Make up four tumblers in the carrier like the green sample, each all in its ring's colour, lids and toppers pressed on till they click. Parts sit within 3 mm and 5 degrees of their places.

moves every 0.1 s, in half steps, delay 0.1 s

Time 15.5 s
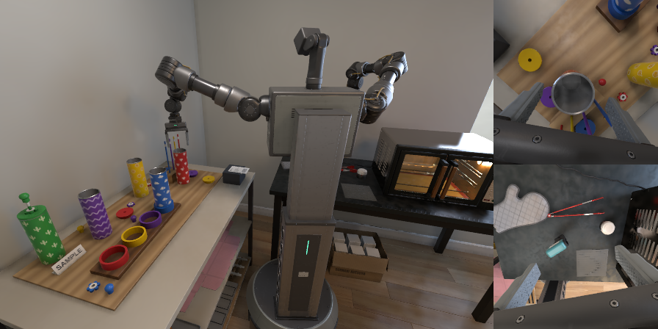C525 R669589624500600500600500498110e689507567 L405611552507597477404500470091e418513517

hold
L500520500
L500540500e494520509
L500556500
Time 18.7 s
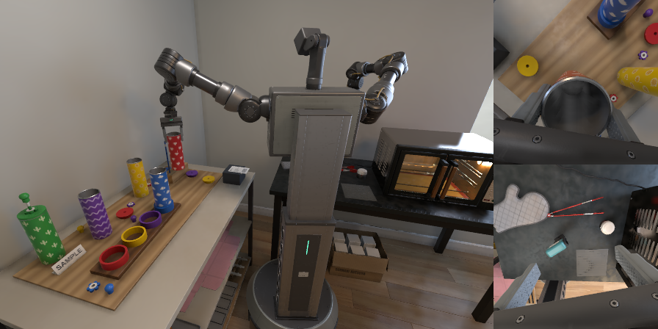C525 R669589624500600500600500498110e689508567 L402600544507597477404500471073e421506511

L482388461e559414488
L483390459
L476400444
L465420427
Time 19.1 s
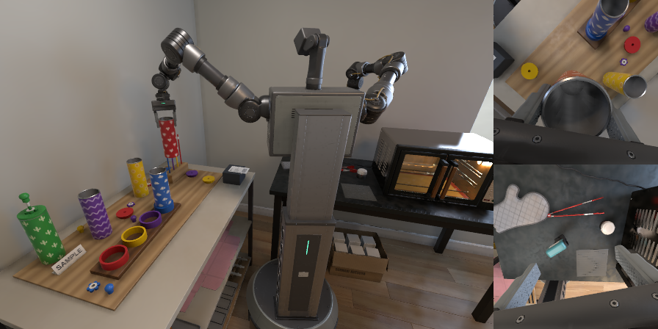C525 R669589624500600500600500498110e689508567 L398577535507597477404500472073e432489507

L456450409
L453478397
L458492389
L461498385
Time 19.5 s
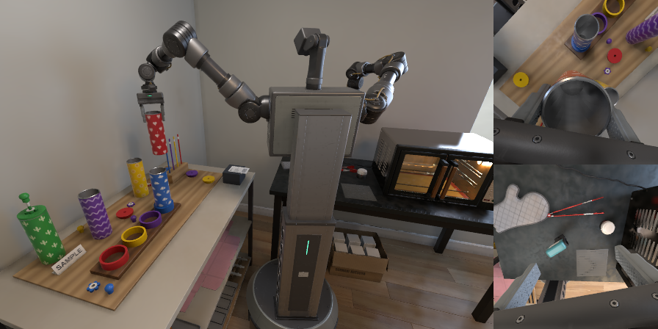C525 R669589624500600500600500498110e689508567 L390568516507597477404501471073e437483500

L470498384
L478498384
L482502383
L483510385
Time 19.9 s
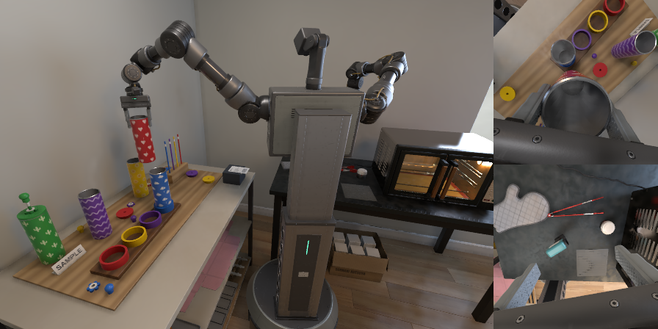C525 R669589624500600500600500498110e689508567 L384568492507597477404500471073e438484490

L482520383
L480530387
L482540390
L483550397
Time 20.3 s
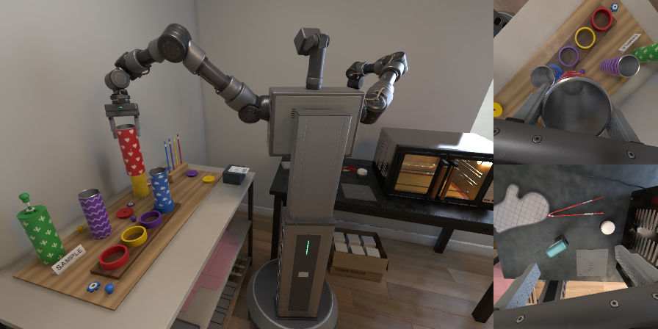C525 R669589624500600500600500498110e689508567 L380573468507597477404500471073e438487479

L488556396
L490558399
L495558399
L501558397
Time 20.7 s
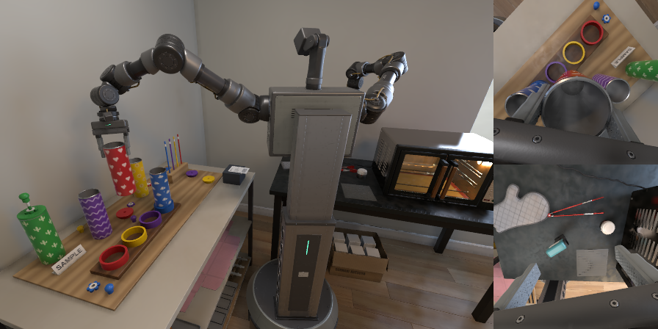C525 R669589624500600500600500498110e689508567 L378585447507597477404500471073e435496469

L506558399
L509558399
L511556398
L511556398
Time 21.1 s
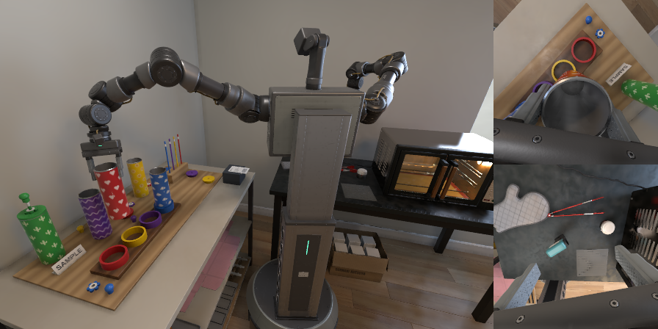C525 R669589624500600500600500498110e689508567 L379597426507597477404500471073e433506460

L511556398
L510554405
L510544422
L507530448
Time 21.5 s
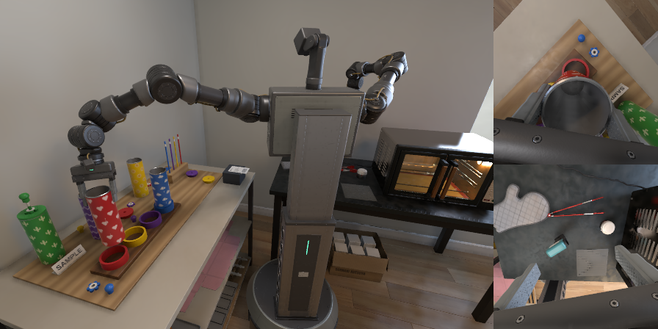C525 R669589624500600500600500498110e689508567 L382609405507597477404500471073e432519451

L503514475
L500502493
hold
hold
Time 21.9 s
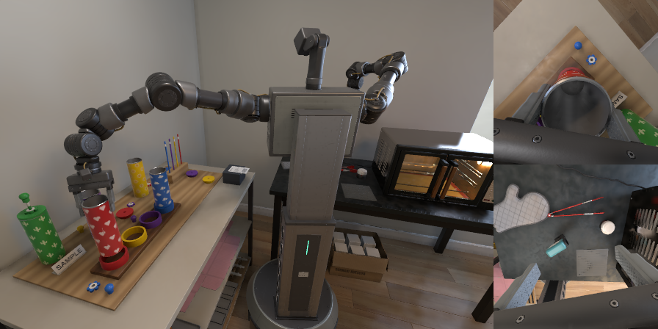C525 R669589624500600500600500498110e689508567 L382612400507597477404500472073e432525449

hold
hold
L500500500
L500504500
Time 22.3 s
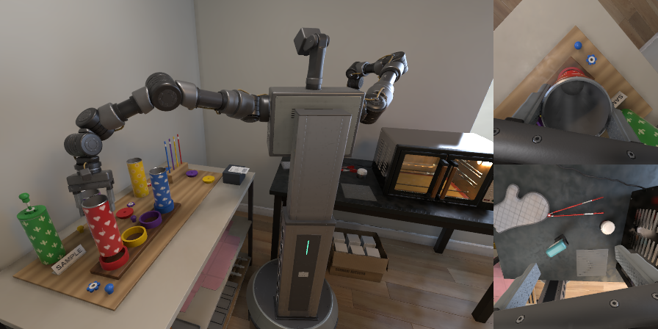C525 R669589624500600500600500498110e689508567 L382612400507597477404500472073e432525449

L503508501
L502510499
L502510499
L502510499
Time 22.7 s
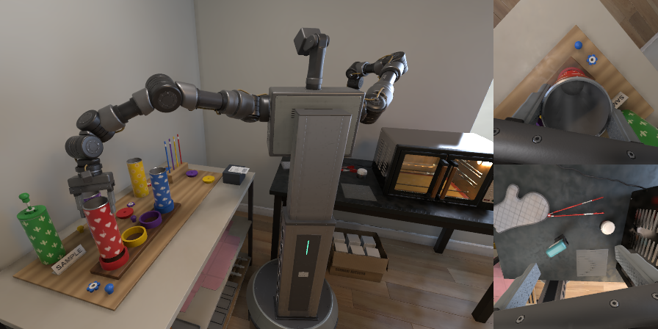C525 R669589624500600500600500498110e689508567 L382614400507597477404500471073e432526449

L500510500
L501510502
L501510502
L500510500
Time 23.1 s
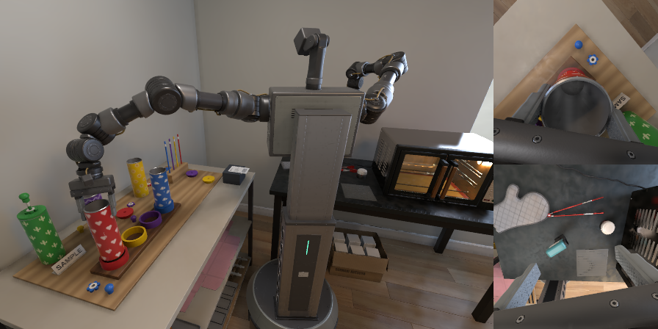C525 R669589624500600500600500498110e689508567 L382616400507597477404500471073e432527448

L500510500
L500510500
L502510499
L502508499
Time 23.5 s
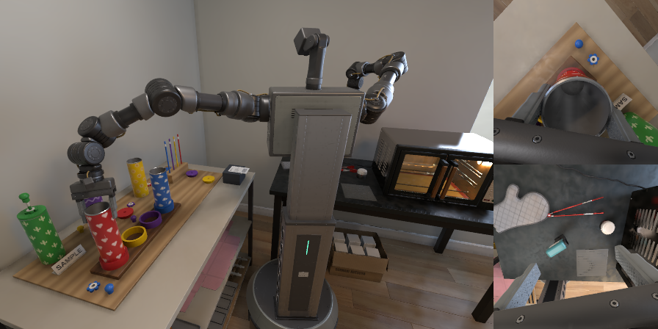C525 R669589624500600500600500498110e689508567 L382619400507597477404500471073e431529448

L500508500
L501510502
L501510502
L501510502
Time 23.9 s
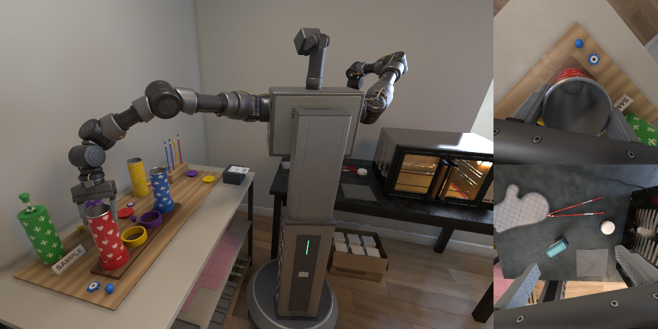C525 R669589624500600500600500498110e689508567 L382621400507597477404500472073e431531448

L500510500
L502510499
L502510499
L500510500
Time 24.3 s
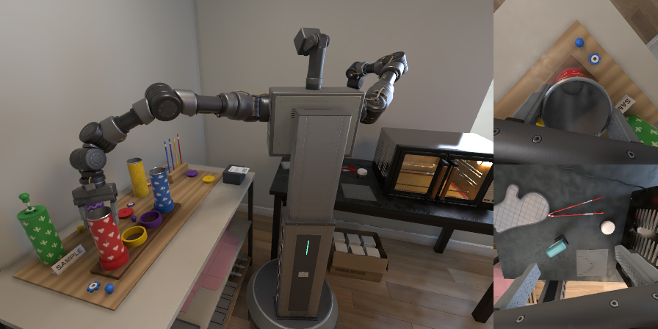C525 R669589624500600500600500498110e689508567 L382624400507597477404500471073e431533448

L500506500
hold
L500498500
L500498500
hold
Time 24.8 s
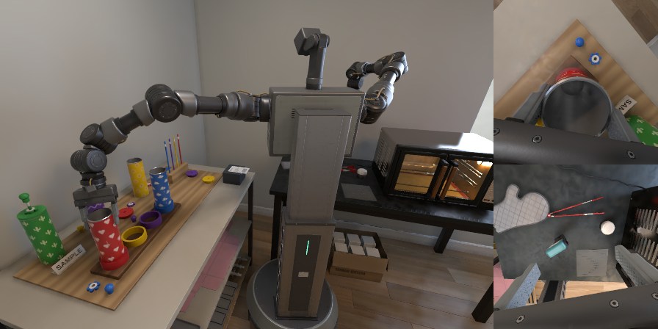C525 R669589624500600500600500498110e689508567 L382625400507597477404500471073e431534447

hold
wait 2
L502500499500500500512
hold
hold
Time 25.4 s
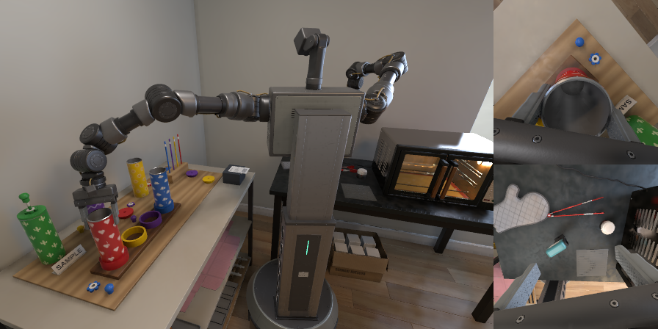C525 R669589624500600500600500498110e689508567 L382625400507597477404500472073e431534447

hold
hold
hold
L500486500
L500462500
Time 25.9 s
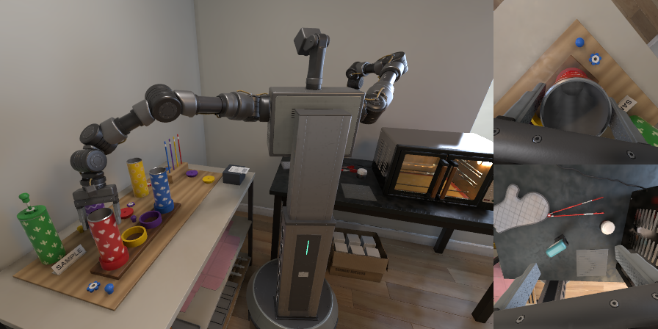C525 R669589624500600500600500498110e689508567 L382625400507597477404500471085e431534447

L499438503498500501525
L495424508498502501500
L481434522497508499500
L459462543492518498500
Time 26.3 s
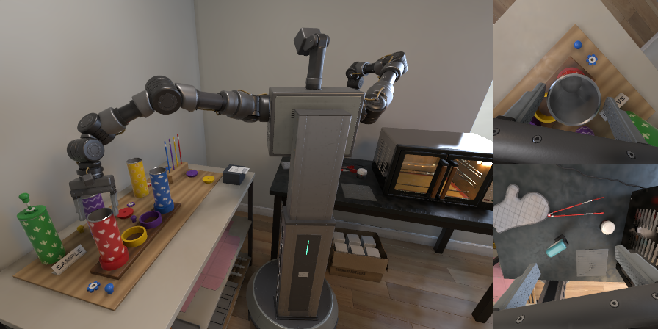C525 R669589624500600500600500498110e689508567 L382614400506597476404499472091e432526449

L438488566487526499500
L425502579486530500500
L419508585486532500500
L419508585486534500500
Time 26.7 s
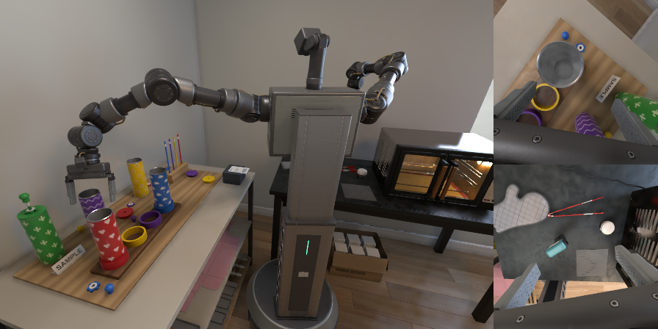C525 R669589624500600500600500498110e689508567 L371609412503595468401499488110e426522459

L421506584484534501500
L423504583484532501500
L431504573486528500500
L446506556490522499500
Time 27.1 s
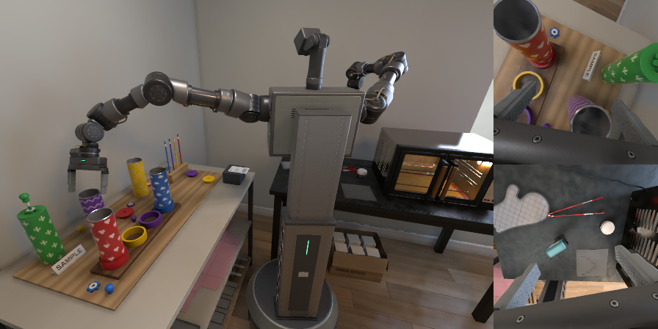C525 R669589624500600500600500498110e689508567 L354610429494591458401499512110e418526475

L467504533493514500500
L487500513
L498498501
L501498497501500502500
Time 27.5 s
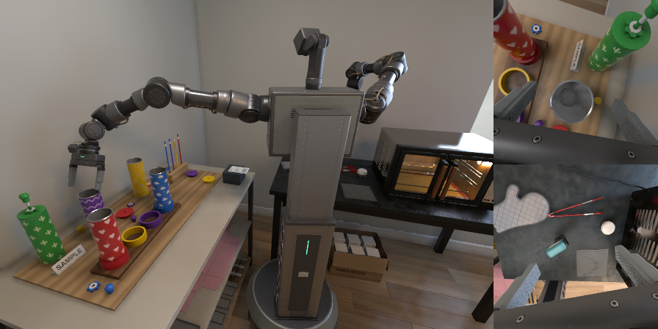C525 R669589624500600500600500498110e689508567 L346611438490588454403501522110e415530483

hold
L500502500
L500518500
L500538500
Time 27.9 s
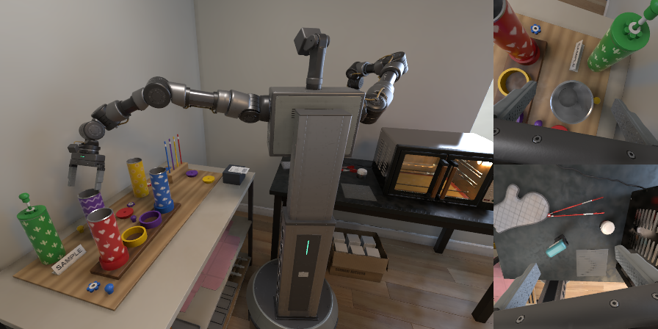C525 R669589624500600500600500498110e689508567 L346611438489588454403500522110e415530483

L500554500500502500500
L500562500
L500556500
L500548500
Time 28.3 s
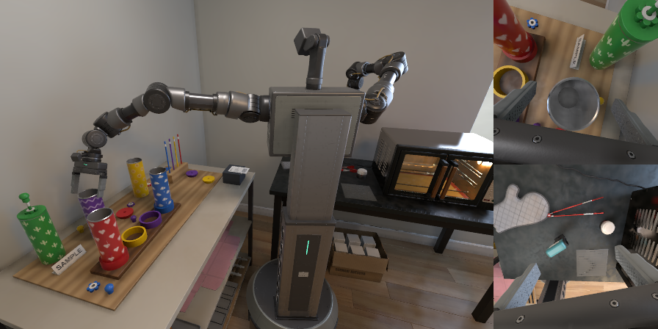C525 R669589624500600500600500498110e689508567 L347621437489588454403500523110e414536482

L500532500
L501518502
hold
L502500499
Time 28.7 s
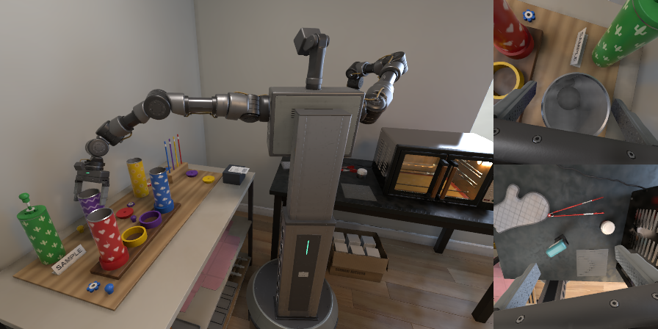C525 R669589624500600500600500498110e689508567 L346628438489588454403500523110e413541483

L501500497500500500460
L499500498500500500460
L500500500500500500460
L501500502501500502465
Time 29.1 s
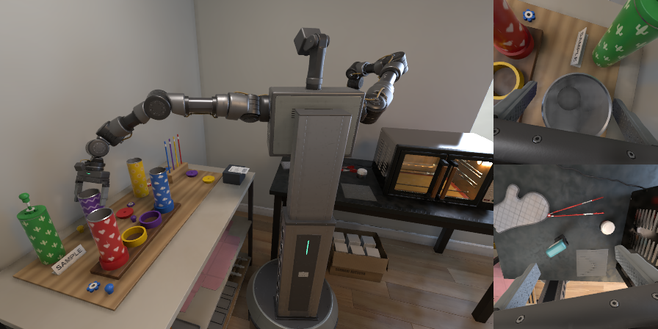C525 R669589624500600500600500498110e689508567 L346629437489588454403500523102e413541483

hold
L500498500500500500500
hold
L500498500500500500491
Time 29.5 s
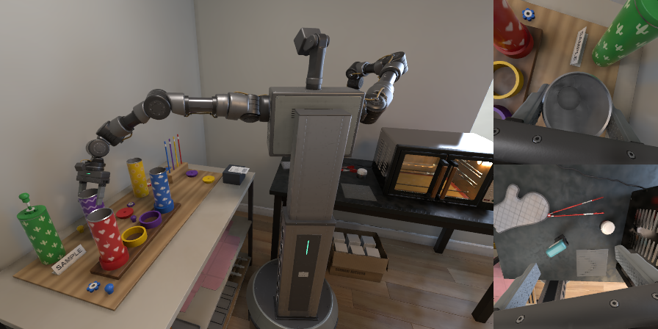C525 R669589624500600500600500498110e689508567 L347629438489588454403499523073e413541483

hold
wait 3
L502498499
L502496499
hold
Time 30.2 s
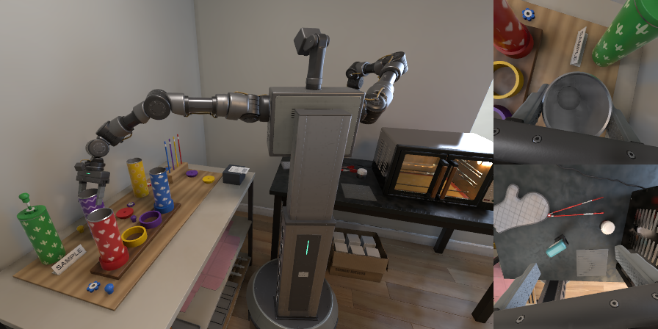C525 R669589624500600500600500498110e689508567 L346629438489588455403499523073e413541483

hold
hold
L502480499
L504460500
